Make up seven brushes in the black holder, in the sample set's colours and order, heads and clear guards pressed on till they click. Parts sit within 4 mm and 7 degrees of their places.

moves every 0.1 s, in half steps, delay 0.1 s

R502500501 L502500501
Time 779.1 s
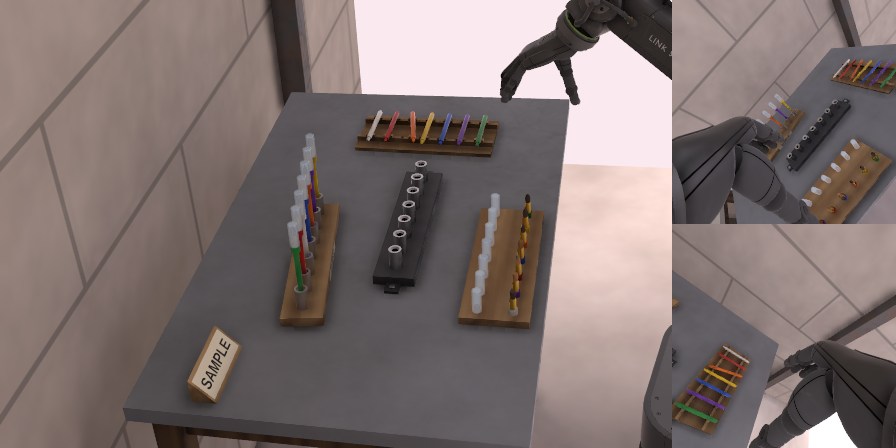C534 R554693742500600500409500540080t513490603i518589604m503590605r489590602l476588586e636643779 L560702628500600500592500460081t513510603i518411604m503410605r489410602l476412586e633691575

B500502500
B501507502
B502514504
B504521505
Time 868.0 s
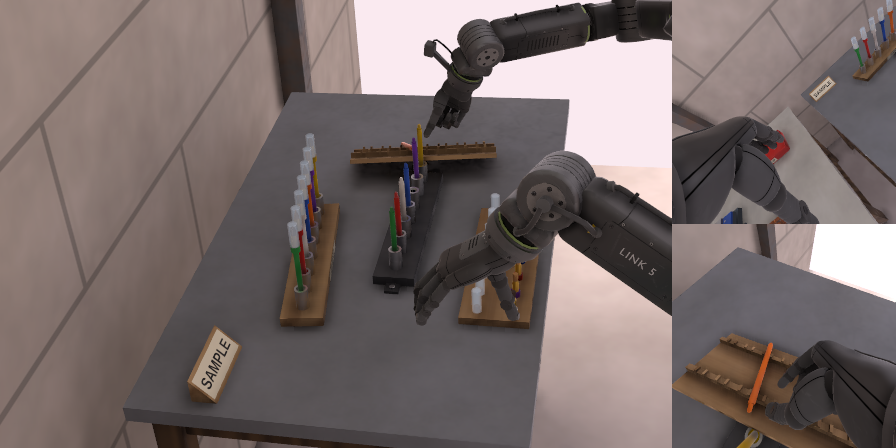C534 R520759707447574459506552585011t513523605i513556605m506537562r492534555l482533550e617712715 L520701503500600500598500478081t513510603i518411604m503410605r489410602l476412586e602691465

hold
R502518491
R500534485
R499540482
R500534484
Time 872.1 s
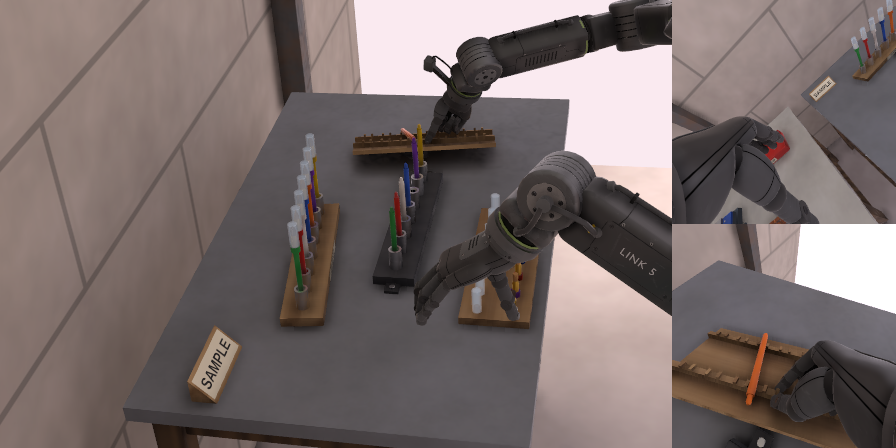C534 R520768717446580476515538592000t512533604i514547605m506538553r492536547l482535542e616716714 L520701503500600500598500478081t513510603i518411604m503410605r489410602l476412586e602691465

R506524544529510494500
R505522540528510495500
R503522534524508496500e486508493
R503520526518506497500
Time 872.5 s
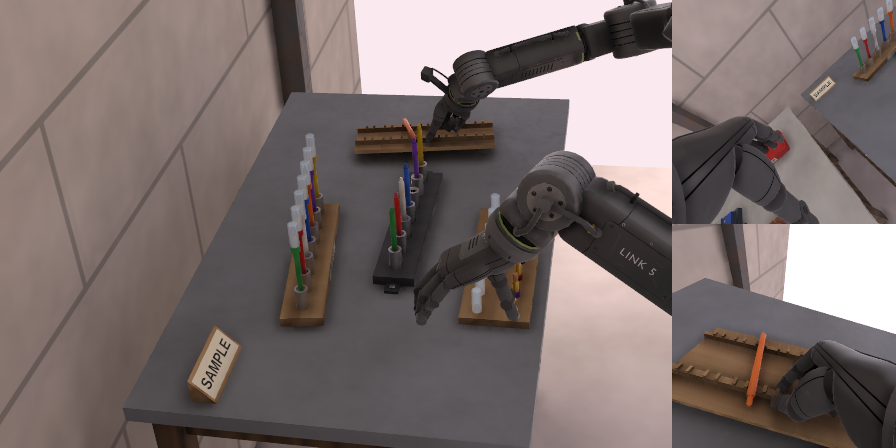C534 R521772726448585493521521596000t511533604i514547605m506538553r492536547l482535542e614718712 L520701503500600500598500478081t513510603i518411604m503410605r489410602l476412586e602691465

R503518520514504496500
R504514514510504497500
R502512508t507526487
R501508502
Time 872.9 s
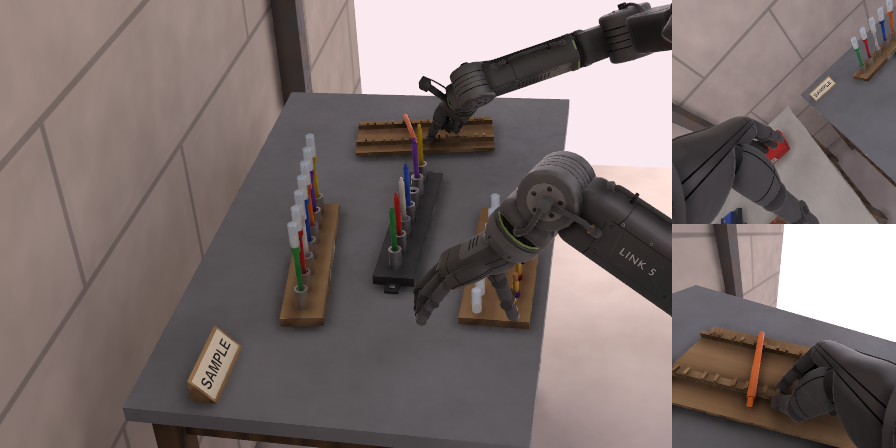C534 R521775730449586502524511596000t511533604i514547605m506538553r492536547l482535542e612719711 L520701503500600500598500478081t513510603i518411604m503410605r489410602l476412586e601691465

R500506500
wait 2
R502502499
Rt505521491i504479490
Rt502507498i501493498
Rt500499500i500501500
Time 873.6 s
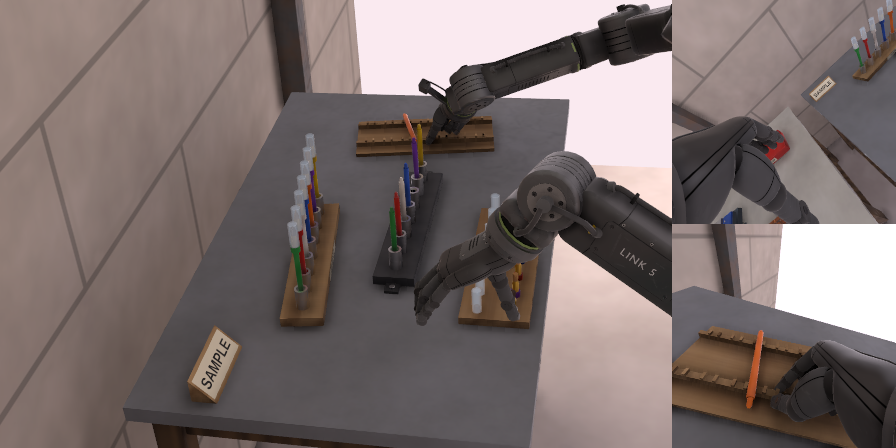C534 R521776731449586504525510596000t511532604i514547605m506538553r492536547l482535542e611720711 L520701503500600500598500478081t513510603i518411604m503410605r489410602l476412586e601691465

R500502500t500499500
Rt500498500i500501500
Rt500498500i499502500
Rt501494500i499506500m500500501r500499501l500499501
Ri499508500m500501503r500498503l501498502
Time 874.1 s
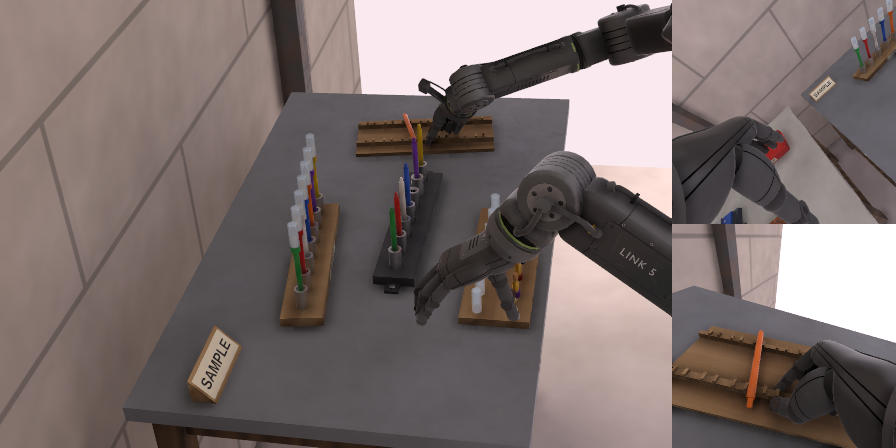C534 R521776731449586504525510596001t511529604i514548605m506538553r492536547l482535542e611720711 L520701503500600500598500478081t513510603i518411604m503410605r489410602l476412586e601691465

Ri499508500m500500504r500499505l500499504
Ri499508500m500499507l500499503
R502498501r500500502l500499505
R502474501502498499500t501500500i499506501m499500502r500500502
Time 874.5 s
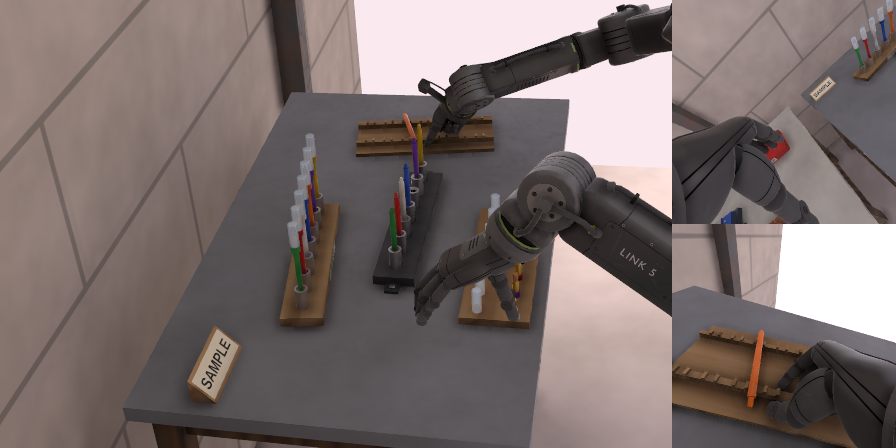C534 R521776730449586504525510596009t512524604i513554604m506538557r492534551l482533546e611720711 L520701502500600500598500478081t513510603i518411604m503410605r489410602l476412586e601691465

R501450502503494497500m499500502
R497444505509482494500i500498501r500500502
R494456510513472488500i500495500r500500502
R493472512517464485500
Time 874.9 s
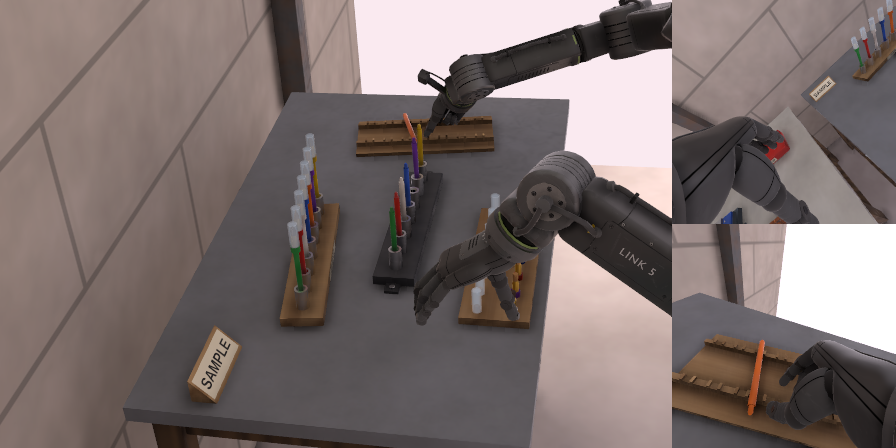C534 R521769731451587504521508597011t513524604i512559605m505537561r492534553l482532549e612717712 L520701503500600500598500478081t513510603i518411604m503410605r489410602l476412586e601691465

R492482515518464483500m500500501
R493488514520462482500r500500501
R493490512520462482500
R493492512520462482500
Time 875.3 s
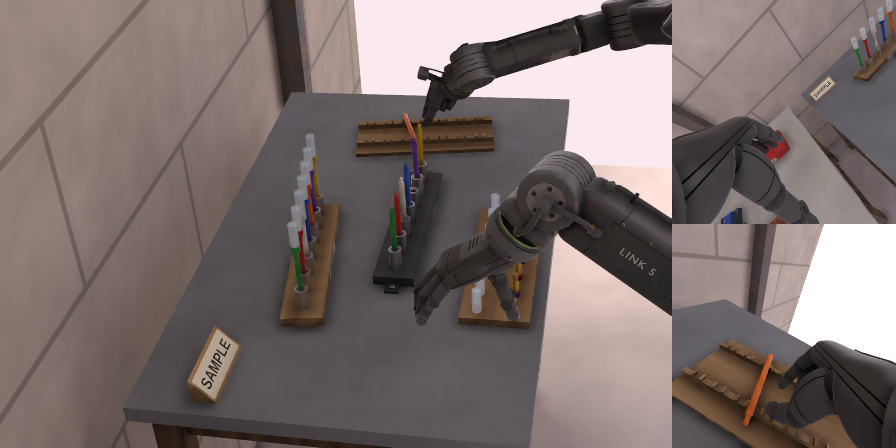C534 R520765733459591503500496600009t513524604i513555605m505537562r492534555l482532550e613714714 L520701503500600500598500478081t513510603i518411604m503410605r489410602l476412586e601691465

R493494512518462483500
R493494512518462483500
R493496512518462483500
R493496514518462483500
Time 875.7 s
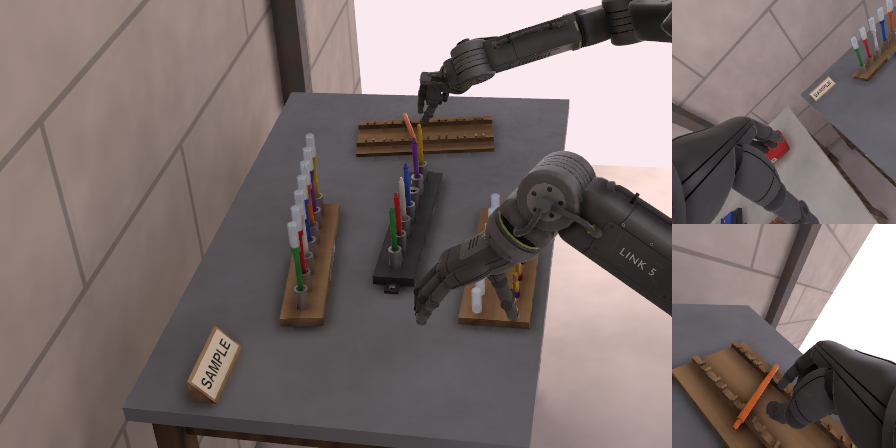C534 R519764735468595506476486596009t513524604i513555605m505537562r492534555l482532550e613712715 L520701503500600500598500478081t513510603i518411604m503410605r489410602l476412586e601691465

R493496514518462483500e500482506
R493496512519462485500
R493498512521462484500
R493498512520462482500
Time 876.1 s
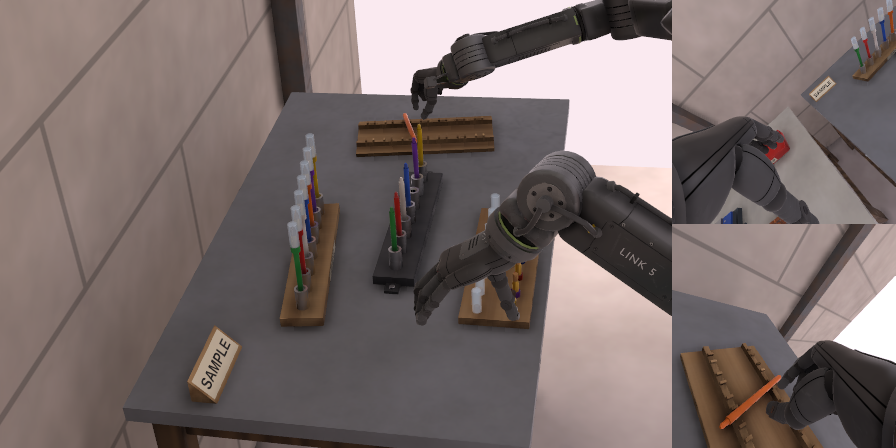C534 R518763738477597510453480586009t513524604i513555605m505537562r492534555l482532550e613710716 L520701503500600500598500478081t513510603i518411604m503410605r489410602l476412586e601691465

R493500512518462483500
R493498512518464483500
R493500512518464483500
R495500512518462483500
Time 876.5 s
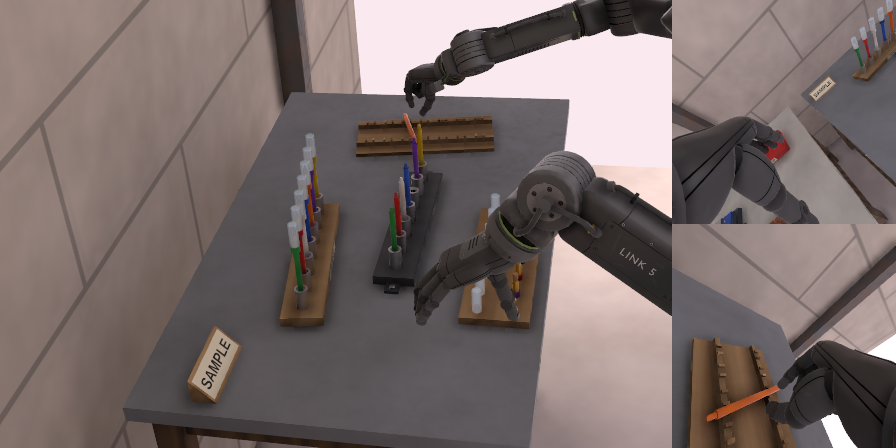C534 R516763740484597517433477570009t513524604i513555605m505537562r492534555l482532550e613708716 L520701503500600500598500478081t513510603i518411604m503410605r489410602l476412586e602691465

R493498512518462483500t500502500i500497500
R495500512518462483500t500504500i501495500
R493500512521462484500t500504500i501495500
R493500512521462484500t500504500i501495500
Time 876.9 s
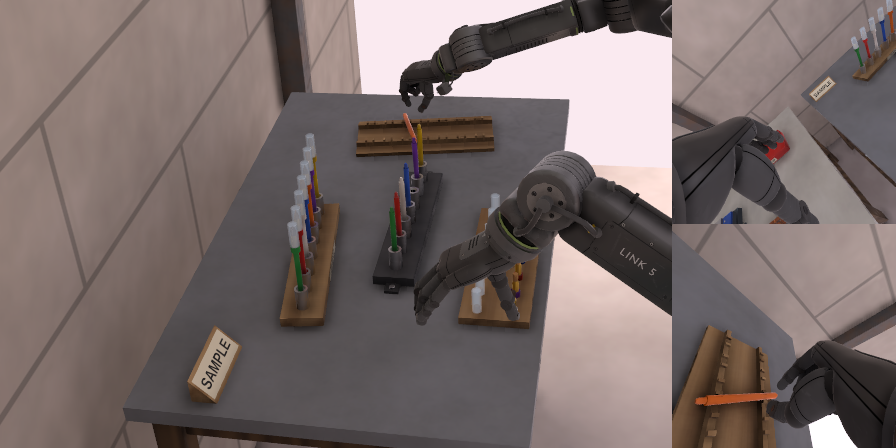C534 R515763743490596524416478551006t513526604i513553605m505537562r492534555l482532550e612707716 L520701503500600500598500478081t513510603i518411604m503410605r489410602l476412586e602691465

R493502512518462483500t500504500i500495500
R495502512518462483500t500504500i500495500
R495502512518462483500t500504500i501495500
R493502512520462482500t500504500i501495499
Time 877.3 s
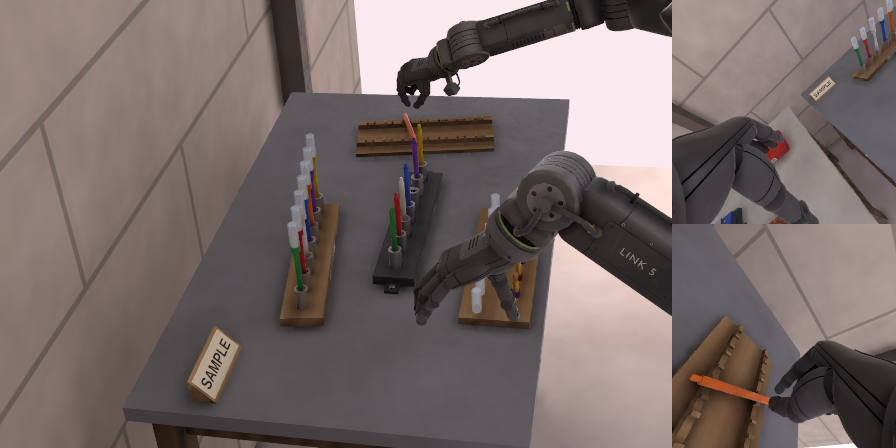C534 R514763745493594534405483528000t513531604i513547606m505537562r492534555l482532550e611705716 L520701503500600500598500478081t513510603i518411604m503410605r489410602l476412586e602691465

R493502514518462483500t500504500
R492506517518462483500i500498500
R491508519519464485500t500508497i501492497m500500499r500500499
R488516526517468485500t500504498i501494498m500500497r500500497l501501498
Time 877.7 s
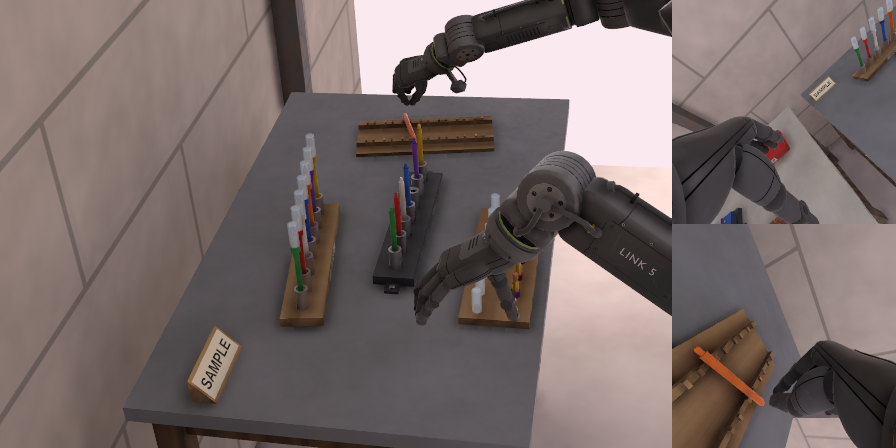C534 R513763748494590542400492504000t513534605i514544605m505537562r492534555l482532550e608704716 L520701503500600500598500478081t513510603i518411604m503410605r489410602l476412586e601691465

R487522530513476488500t500506498i501492498
R488518524509484494500t501504499i501495499m500500497
Rm500500497r500500498l500500498
R499504504t501505498i501495498r500501498
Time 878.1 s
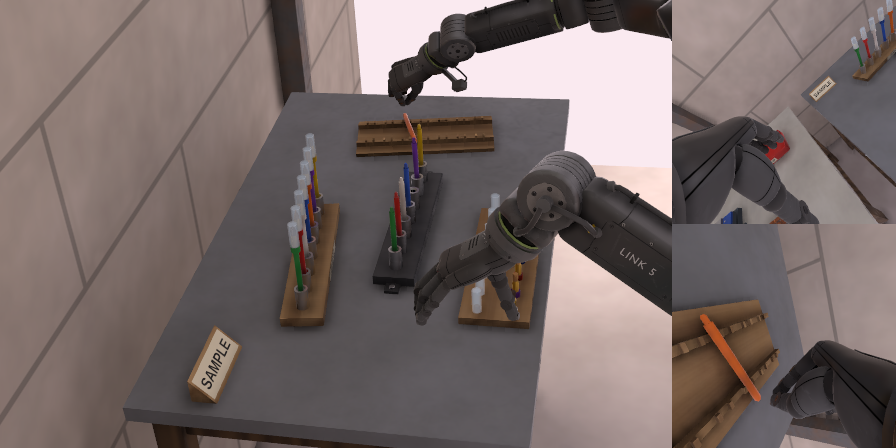C534 R510766752494587549401500487000t512534605i514542605m505537559r492534553l483533548e603705714 L520701503500600500598500478081t513510603i518411604m503410605r489410602l476412586e602691465

Rl500500499
hold
hold
R503512497t500504499i500496499e496494501
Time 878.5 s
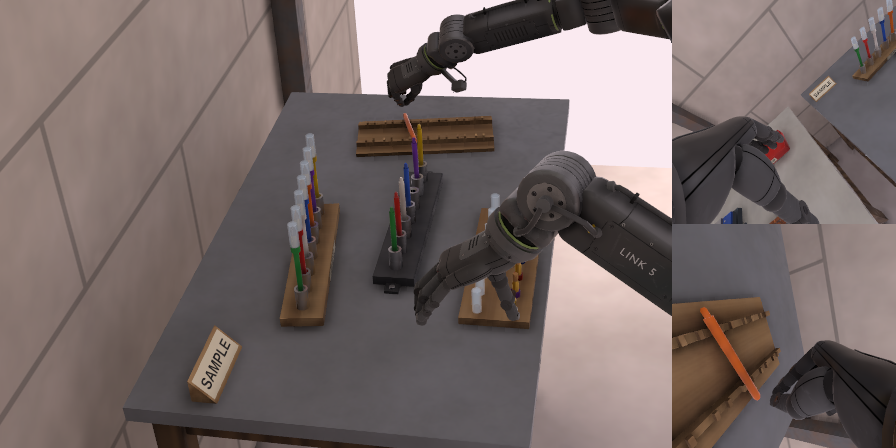C534 R510767753493587549401500486000t513534604i514542605m505537557r492535551l482533546e602705714 L520701503500600500598500478081t513510603i518411604m503410605r489410602l476412586e602691465

R505522497e496500499
R503526497
R502524499
R502518499i501496498
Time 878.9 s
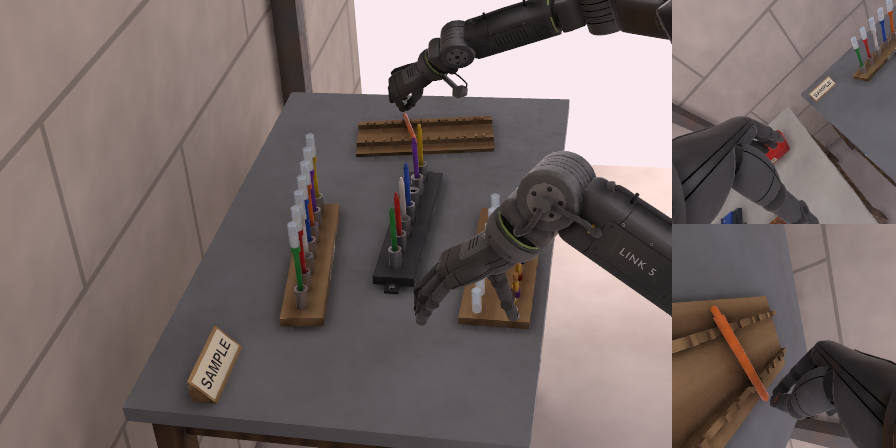C534 R510770753493587549401500486000t512533604i514542605m505537557r492535551l482533546e602705714 L520701503500600500598500478081t513510603i518411604m503410605r489410602l476412586e601691465

R502514499
R502512501
R502512501i501496499
R502510501t502513495i502487495
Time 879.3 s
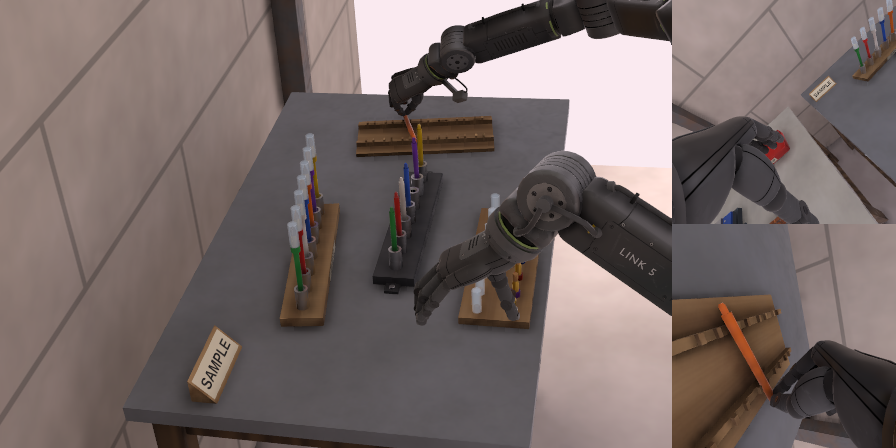C534 R510772753493587549401500486000t512533604i514542605m505537557r492535551l482533546e601706713 L520701503500600500598500478081t513510603i518411604m503410605r489410602l476412586e601691465

Rt503523489i504478488l500501499
Rt503521490i504479489m500500498r500500499
R502510501t504521490i504479488r500500498
Rt506520491i504480489l500500499
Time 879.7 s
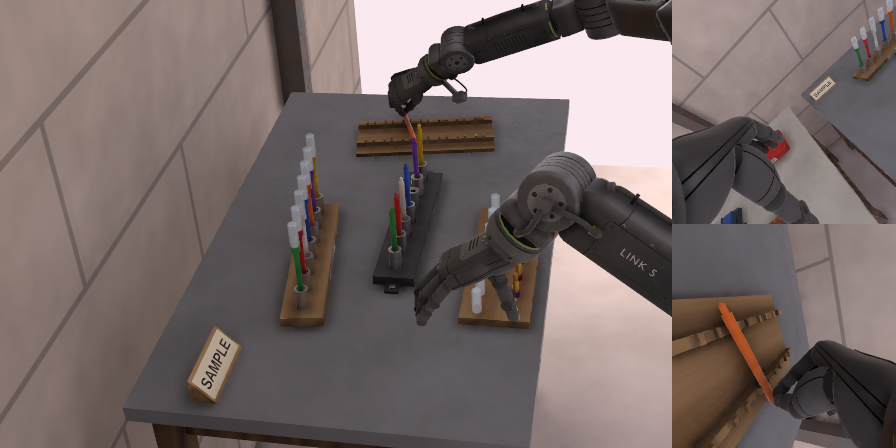C534 R510772753493587550401499486000t509536603i514540605m505537556r492535550l482534545e601706713 L520702502500600500598500478081t513510603i518411604m503410605r489410602l476412586e602691465

Ri504479489
R505510503t507521490i504478488m500500499l500500499
R505514503i505477487r499501499
R505518503t507514494i503485492
R504516501t506504500i501498499m500500501r499500500
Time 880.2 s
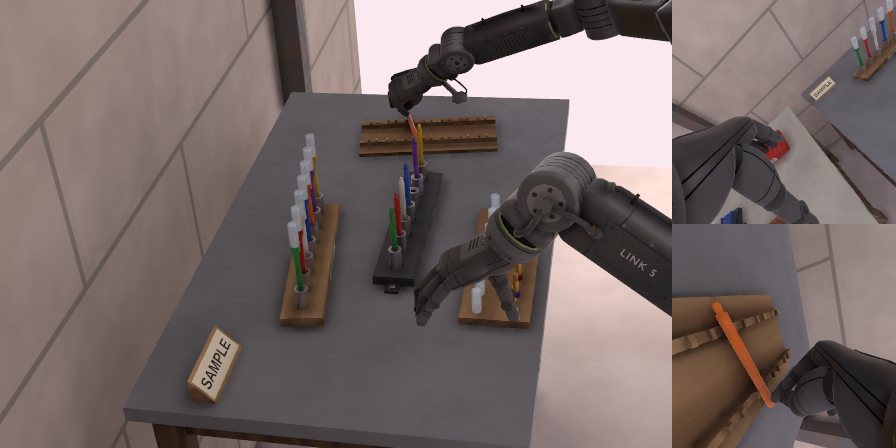C534 R510773753493587550401500486000t508544600i516531601m505537555r492535549l482534544e600707713 L520702502500600500598500478081t513510603i518411604m503410605r489410602l476412586e601691465

R504516501t507517492i503485490r500500501l500500501
Rt507513494i502489493m501500500r501500500l501500500
Rt506508497i501493496
Rt506499501i500501500m500500499r500500499l500501499
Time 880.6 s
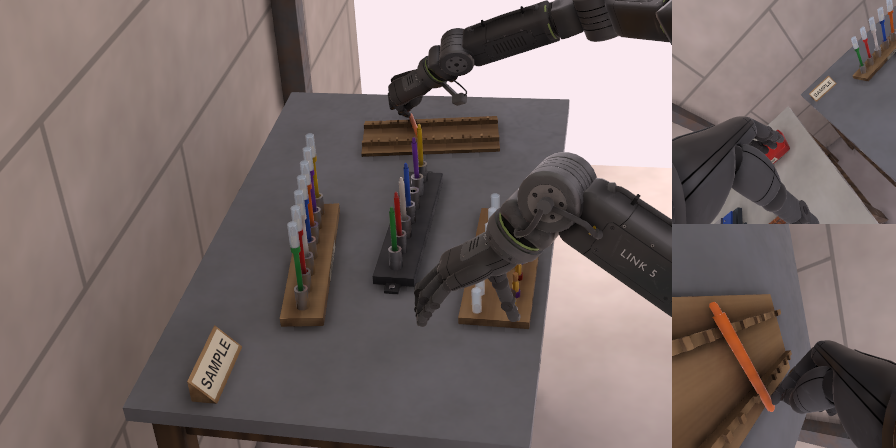C534 R510773753493587550401499486000t508545600i516531601m505538555r491535549l482534545e600707712 L520702502500600500598500478081t513510603i518411604m503410605r489410602l476412586e601691465

Rt505495503i500505501
Rt504497503i499506501m500499501r500499501l500500501
R502498499i500505502m500499502r500499502
R502488499i500505502l501499502
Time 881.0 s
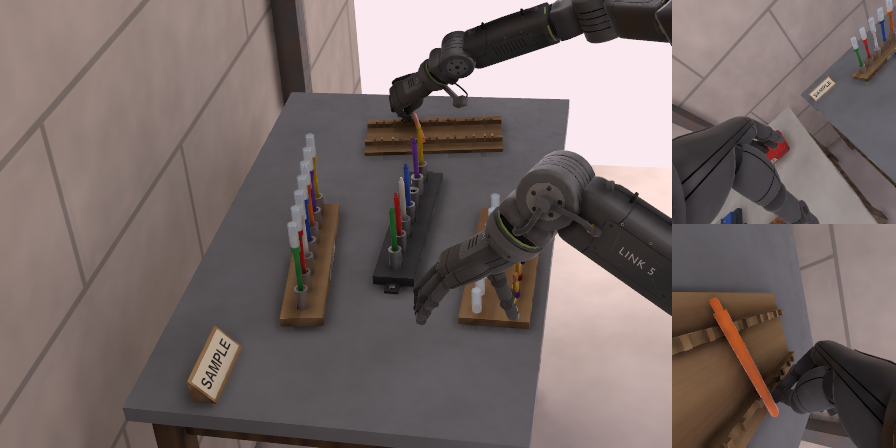C534 R510775753493587549401500486000t507542602i516533601m505538555r492535548l482535544e600708712 L520701503500600500598500478081t513510603i518411604m503410605r489410602l476412586e601691465

R502480501t504498501i501504502
R504474501t504495502i501507503m500500501r500500502l500500501
R510472499498500501500t503487503i499514504m500500502r500499502l500499503
R518478499489502499500t503483502i499519503m500498504r500498503l500499503
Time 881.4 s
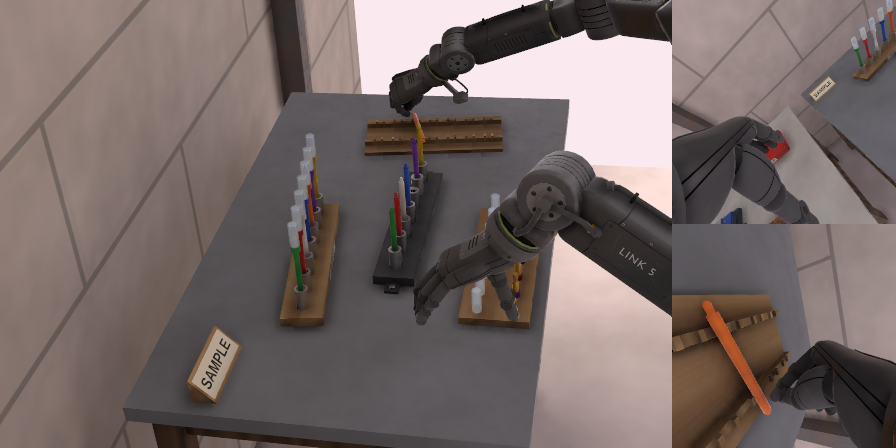C534 R510772753493587549401500486000t508542603i517535601m505538556r492534551l482534546e601706713 L520701503500600500598500478081t513510603i518411604m503410605r489410602l476412586e601691465

R523486500482502496500t503484502i499517502m500498504r500499503l500499503
R523494502479504497500i499510501m500500504
R521500503481502497500t501496500
R515502500487502499500i499501501r500501501
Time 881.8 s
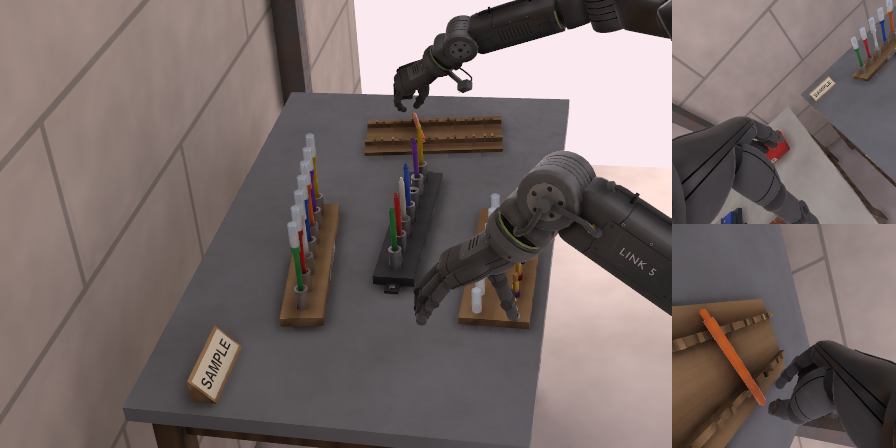C534 R514769753495590542401500487007t510525605i516554604m505536561r492533554l482533549e604704715 L520701503500600500598500478081t513510603i518411604m503410605r489410602l476412586e601691465

Ri498500500m500500501
Rt501500500
R502500499498500501500
Rt502500499i499500500
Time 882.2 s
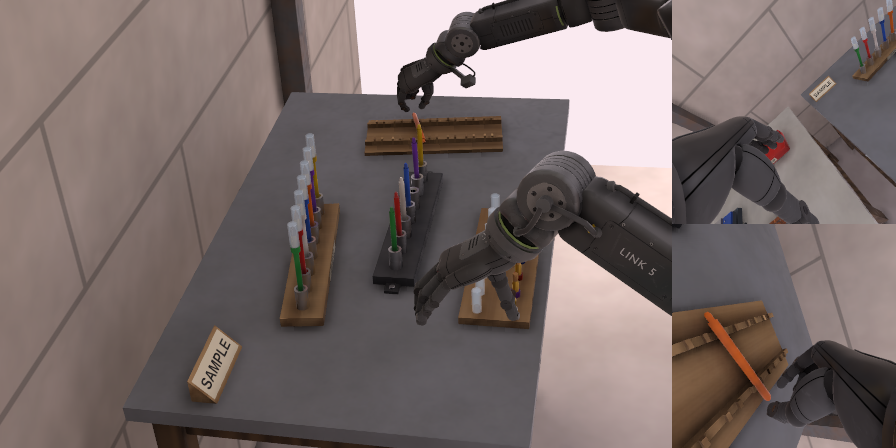C534 R515770753495593537401500488009t511524605i514555605m505537563r492534555l482533549e605704715 L520701503500600500598500478081t513510603i518411604m503410605r489410602l476412586e601691465

Rt501500499
hold
R500506500
R499514498
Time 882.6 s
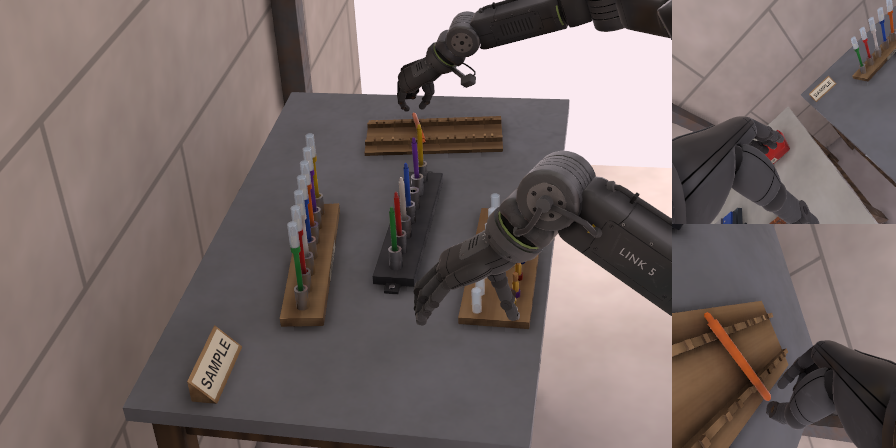C534 R515770753495593537401500488009t512524604i513555605m505537563r492534555l482533549e605704715 L520701503500600500598500478081t513510603i518411604m503410605r489410602l476412586e601691465

R499520496
R499522498
R501518498
R502512499
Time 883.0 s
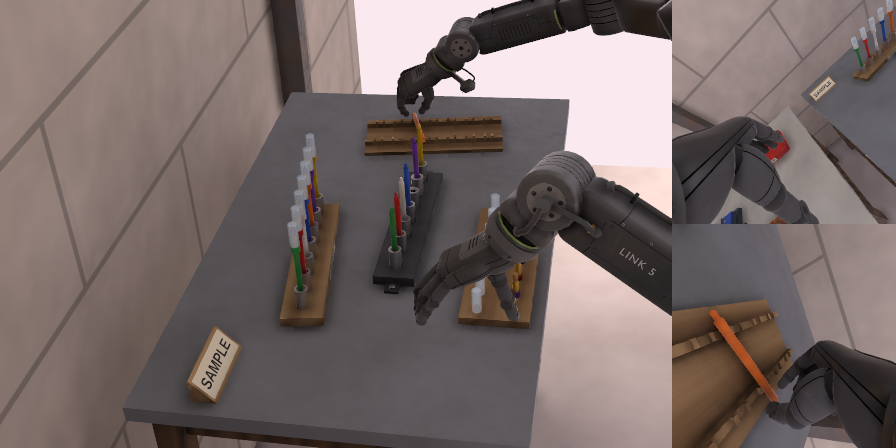C534 R515773753495593537401500488009t512524604i513555605m505537563r492534555l482533549e604706714 L520701503500600500598500478081t513510603i518411604m503410605r489410602l476412586e601691465

hold
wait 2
Rt500504500i500496500
hold
Rt500504500i500496500
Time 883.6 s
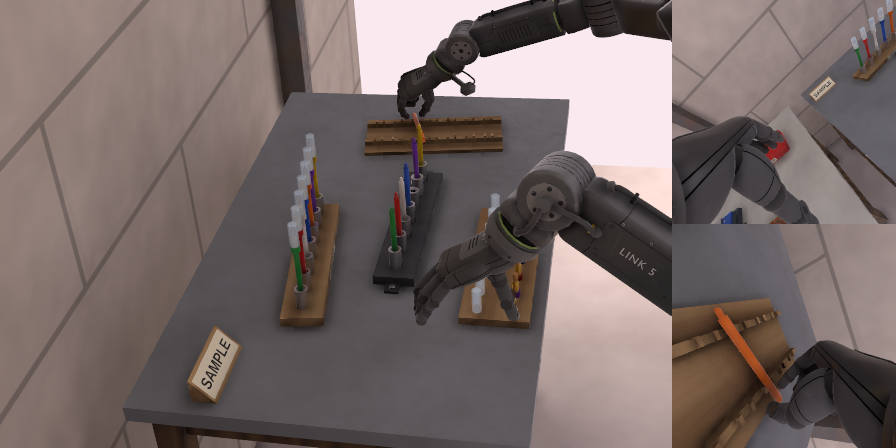C534 R515774753495593537401500488008t513525604i513554605m505537563r492534555l482533549e603706714 L520701503500600500598500478081t513510603i518411604m503410605r489410602l476412586e601691465

Rt500504500i500496500
Rt500504500i500496500
Rt500504500i501496500
Rt500499500i501495500
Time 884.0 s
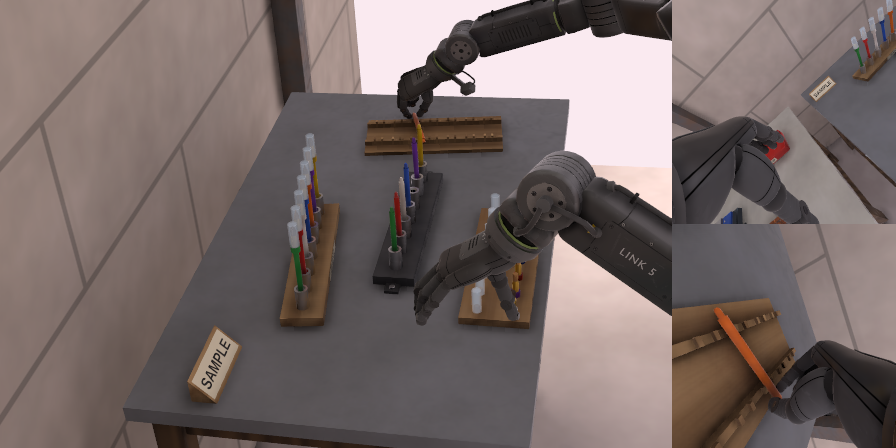C534 R515774753495593537401500488001t513529604i513549605m505537563r492534555l482533549e603706714 L520701503500600500598500478081t513510603i518411604m503410605r489410602l476412586e601691465

Rt501506498i501494498m500500499
Rt502519493i503483492m500500497r500500498l501500499
Rt504530485i505474484l501500498
R502504499498500499500t504531483i505473483m500500497r500500497
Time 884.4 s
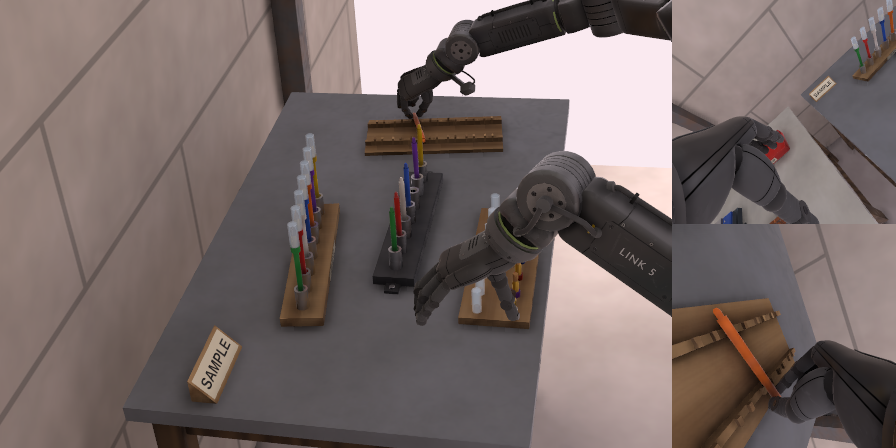C534 R515774753495593537401500488000t513530604i514547605m505537562r492534555l482533549e603706714 L520701503500600500598500478081t513510603i518411604m503410605r489410602l476412586e601691465

R501508502496500499500t504530484i505472484m500500497l501500498
R501512502491500498500i505473484r500500498l500500498
R501516504489500499500m500500497r500500498
R501518504491500498500r500500498l500500498
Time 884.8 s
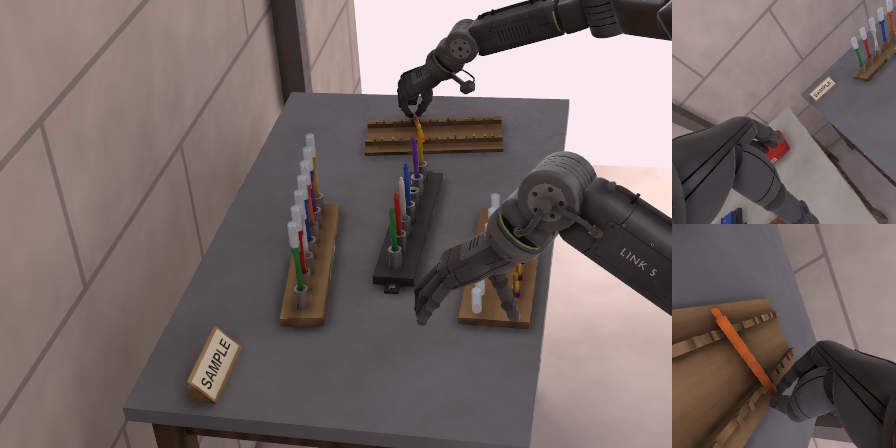C534 R515774753496594535401500488000t513532604i514546605m505537558r492534552l483533547e603707714 L520701502500600500598500478081t513510603i518411604m503410605r489410602l476412586e601691465

hold
Rm500500498r500500498l500501498
R501514502498498499500
hold
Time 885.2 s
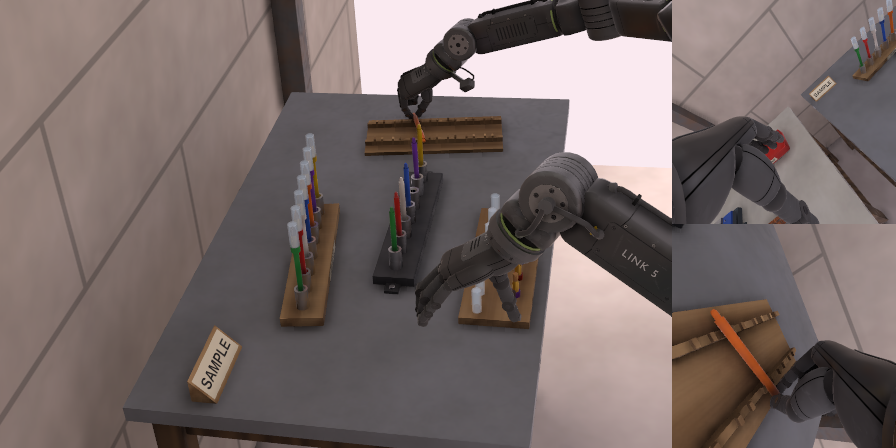C534 R515774753496595531401499489000t512532604i514546605m505537556r492534550l482533545e601708713 L520702502500600501598500478081t513510603i518411604m503410605r489410602l476412586e601691465

Rt506529484m500501498r500501499l500501499
hold
R501516502
R501518502496500499500
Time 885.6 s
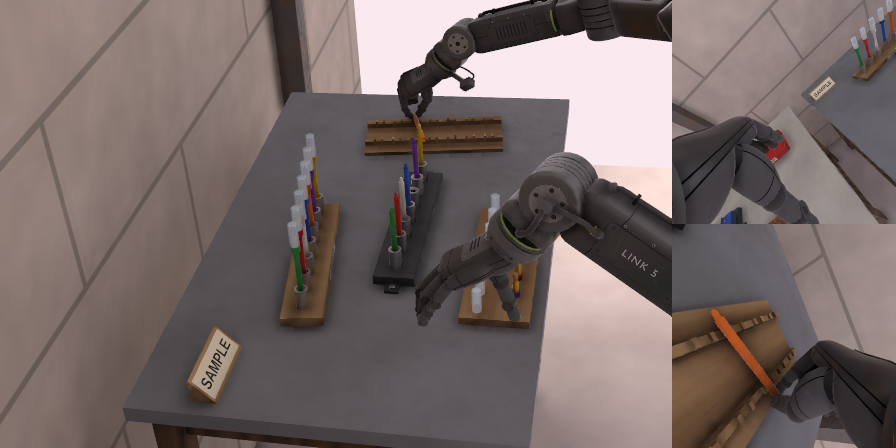C534 R515774753496595531401500488000t512532604i514546605m505538553r492534548l482535543e601708713 L520702502500600500598500478081t513510603i518411604m503410605r489410602l476412586e601691465

R501520504491500498500r499501499
R501522504489500497500
R501522504489500497500
R501520504
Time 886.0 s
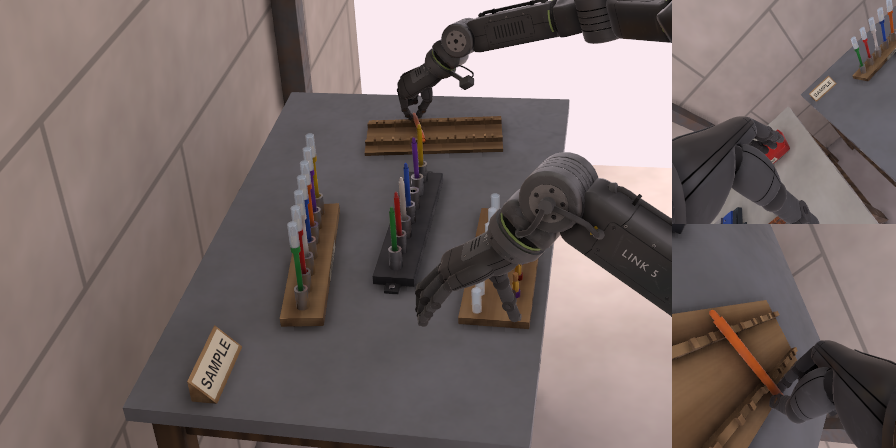C534 R515775753497596526401500488000t513534603i514544604m505538553r491535547l482535543e600709712 L520702502500600500598500478081t513510603i518411604m503410605r489410602l476412586e601691465

hold
hold
hold
R500504500
R500502500t503521490i504481490
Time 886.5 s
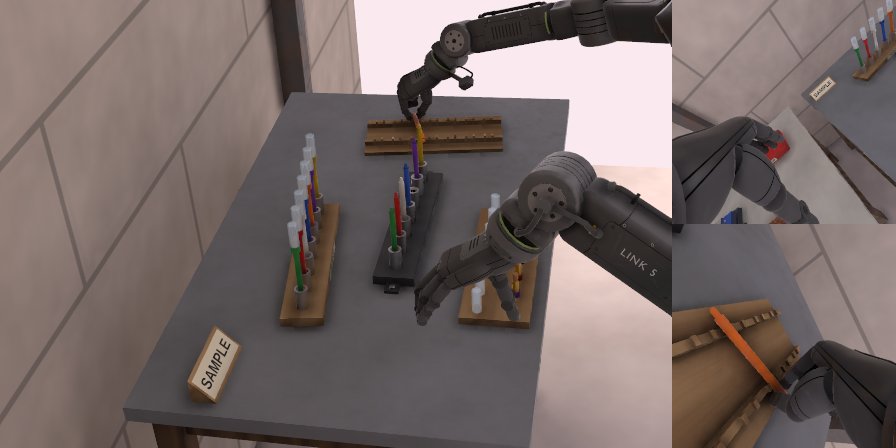C534 R515776753497597524401500488000t514534603i514543604m505538553r491535547l482535543e598710711 L520701502500600500598500478081t513510603i518411604m503410605r489410602l476412586e601691465

Rt501507497i501493497
Rt500499500i500501500
Rt500499500
Rt500499500i500502500
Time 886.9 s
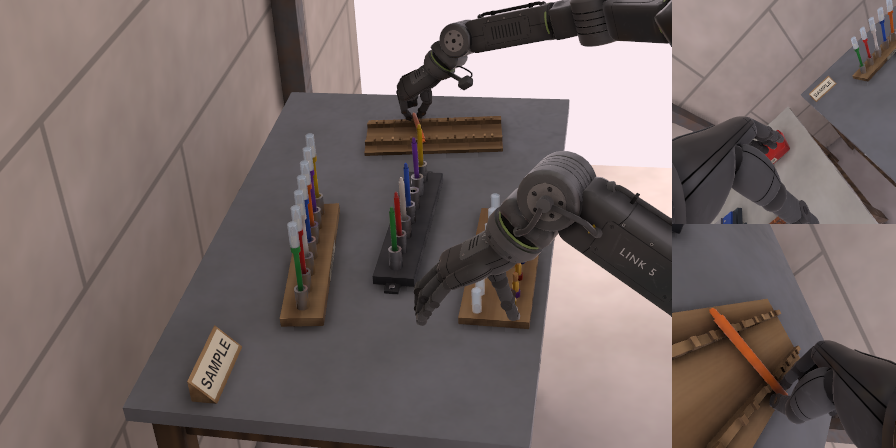C534 R515776753497597524401500488000t513532603i514545604m505538553r491535547l482535543e598709711 L520701503500600500598500478081t513510603i518411604m503410605r489410602l476412586e601691465

Rt500498500i500502500
Rt500495500i499506500m500500501r500500501l500500501
Rt500493501i499508501m500501503r500499503l500499503
Rt499492501i498510501m500500504
Rt500492502i499509502m500499507r500499506l501499504
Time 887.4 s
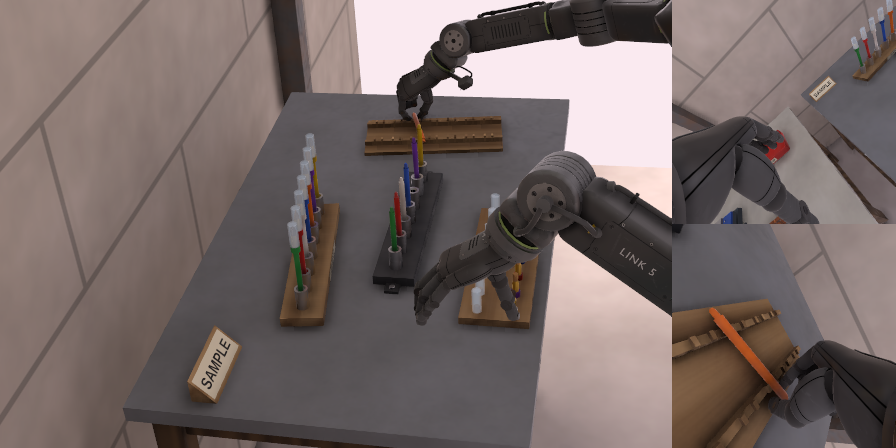C534 R515776753497597524401500488004t513528603i514550604m505538555r491535549l482534545e598709711 L520701503500600500598500478081t513510603i518411604m503410605r489410602l476412586e601691465

R502500501t500493501i499508501
R502484501499500504500t500497501i499504501m500499505r500500504l501499504
R502468501496500509500t501508499i501495499l500499502
R504462501491498519500t502520495i503482495m500500499r500500499l500500499
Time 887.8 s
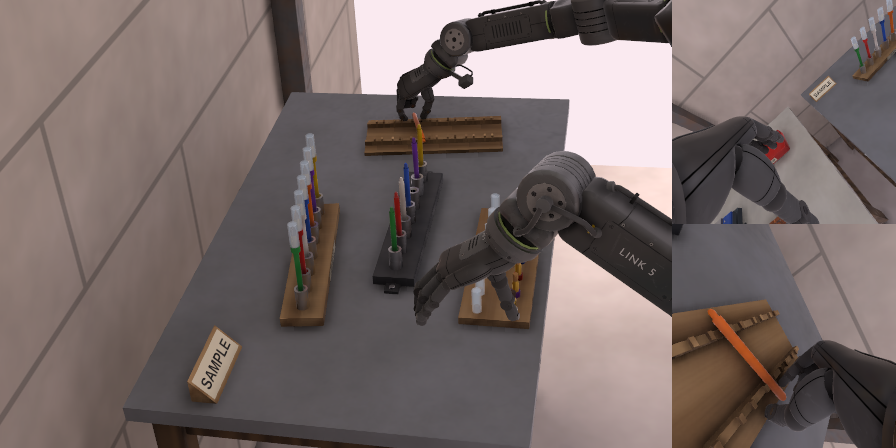C534 R515775753496597524401499488013t513521605i512558605m506537561r491534555l482533549e599709711 L520701503500600500598500478081t513510603i518411604m503410605r489410602l476412586e601691465

R507464502487498528500t503529488i505473489m500500497r500500497
R507470502487498535500t499498500i499502500m500500501r500500501l500500501
R506472507487500535500t499488503i498510503m500500502r500500502
R503480505492500525500r500500502
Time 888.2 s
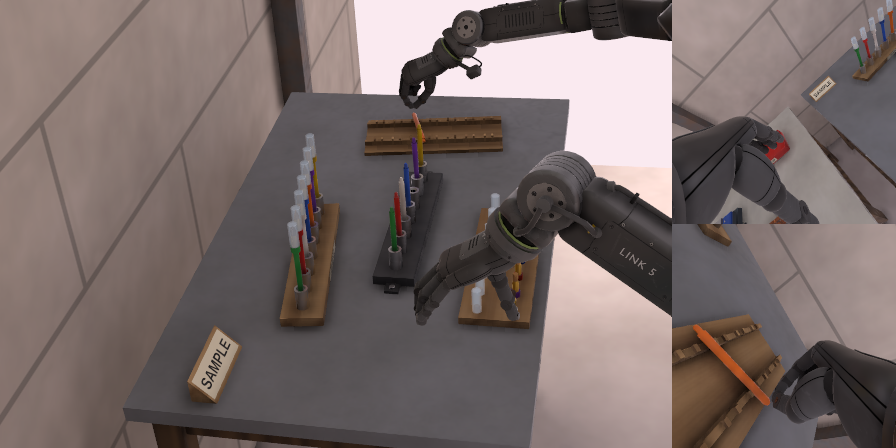C534 R515768753480597517402482488000t513534602i514547603m506537561r492534554l482533549e605709714 L520701503500600500598500478081t513510603i518411604m503410605r489410602l476412586e601691465

Ri499505502
R502498499
hold
hold
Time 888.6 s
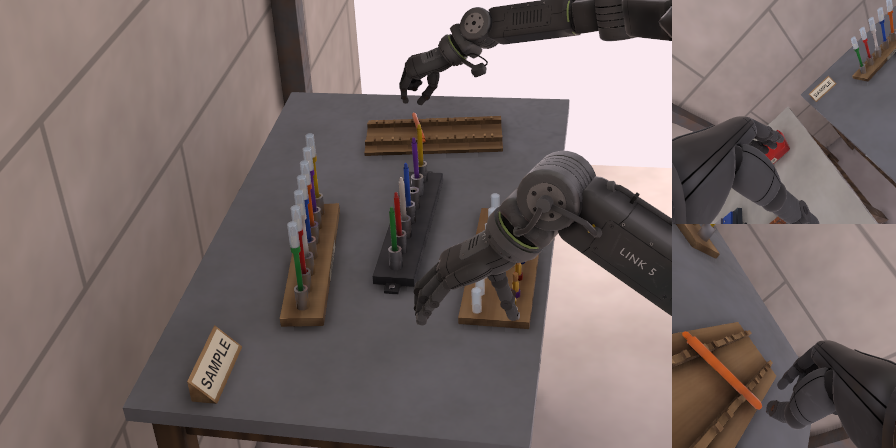C534 R515766754473595514404474489008t513525604i513554605m506537562r492534555l482533550e609710714 L520701503500600500598500478081t513510603i518411604m503410605r489410602l476412586e601691465

Ri500501500
Rt512504500i500510501m499499504r500500501
Rt532519493i500531498m498508526r500500514l500500504
Rt541534481i505553486m496543543r497522541l497507525
Rt531546468i506550480m497581526r494566539l489536537
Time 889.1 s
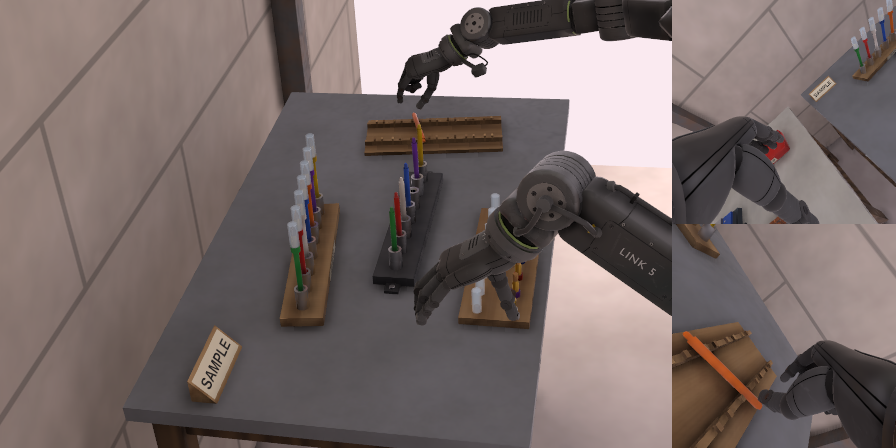C534 R515766754473595514404474489010t535534602i512574606m505538579r492533564l482532553e609710714 L520701503500600500598500478081t513510603i518411604m503410605r489410602l476412586e601691465

Rt504548462i508532482m500580500r494583514l484562522
Rt491533474i506514489r497564490l486559500
Rt492514489i504506494l494531490
Rt496501500i499495505m500501499r500507494l498511492
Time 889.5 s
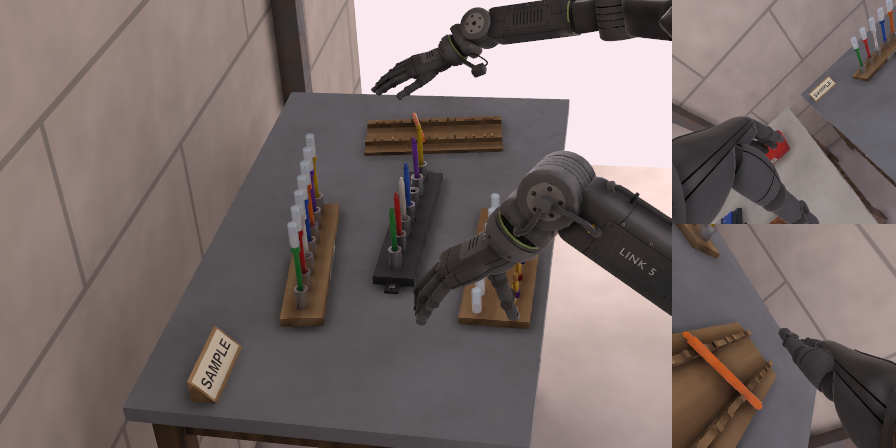C534 R515766754473595514404474489022t551585563i521617586m503623592r485615589l466593581e609710714 L520701503500600500598500478081t513510603i518411604m503410605r489410602l476412586e601691465

Rt498488508i493470519m499470514r501483509l500498502
Rt491477511i492441523m500428504r503441510l505471510
Rt481466507i495434513m502421475r505420482l513441496
Rt474463497i499454502m502446460r505438461l514443471
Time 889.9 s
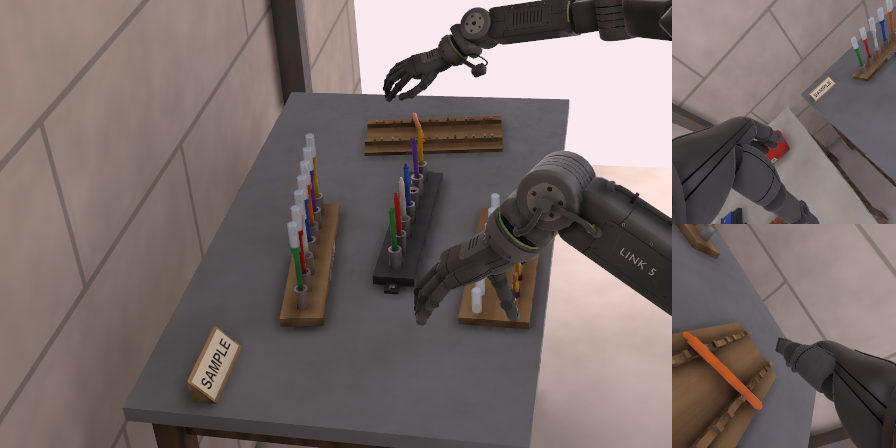C534 R515766754473595514404474489000t543571573i514578607m503572603r487578600l469579587e609710714 L520701503500600500598500478081t513510603i518411604m503410605r489410602l476412586e601691465

Rt480473495r503474460l506466464
Rt487485495r501496480l504492478
Ri500497499m500499495l503500494
Rt497498498r500500497l501500497
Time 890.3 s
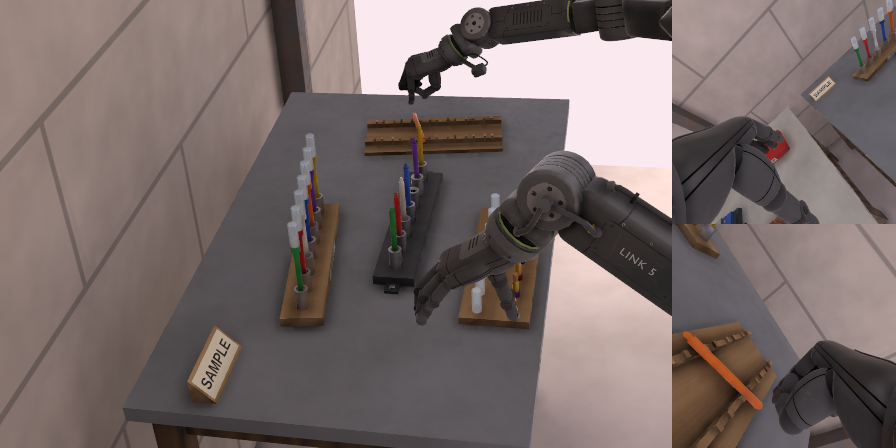C534 R515766754473595514404474489000t520538569i514543605m505537565r492534557l481532553e609710714 L520701503500600500598500478081t513510603i518411604m503410605r489410602l476412586e601691465

R506510498t499499499i500499500
R508518498t499499499r500500499
R508522498i500501500
R504520499
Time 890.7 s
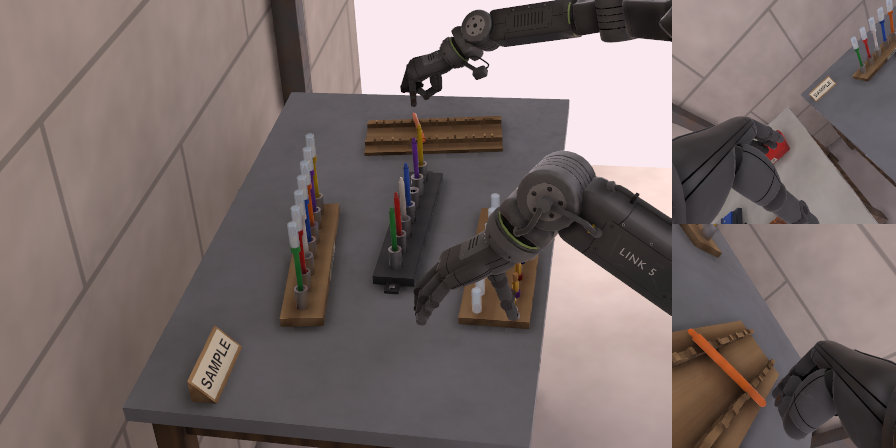C534 R516768754473595514404474489000t518537568i514541605m505537563r492534555l481532551e609711714 L520701503500600500598500478081t513510603i518411604m503410605r489410602l476412586e601691465

R502514499
Ri500499500
Ri500498499
Ri500499500
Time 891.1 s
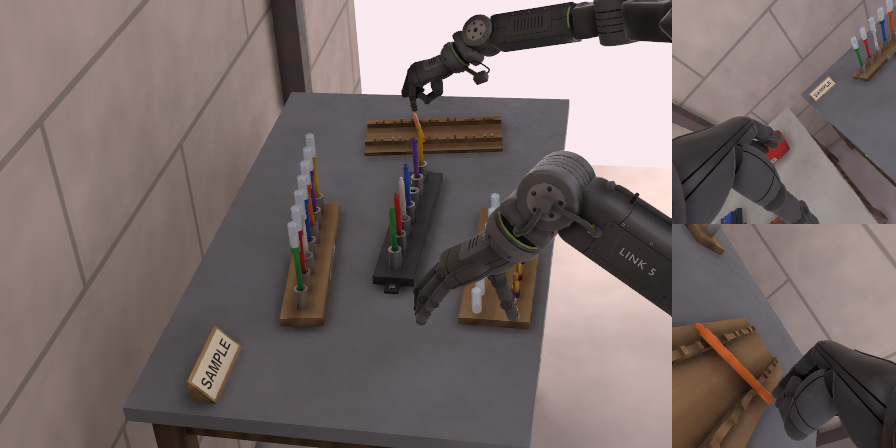C534 R516770754473595514404474489000t518537568i514541605m505537563r492534555l481532551e609712714 L520701503500600500598500478081t513510603i518411604m503410605r489410602l476412586e601691465

R502500499
hold
R500500500
R498502501
R496504499
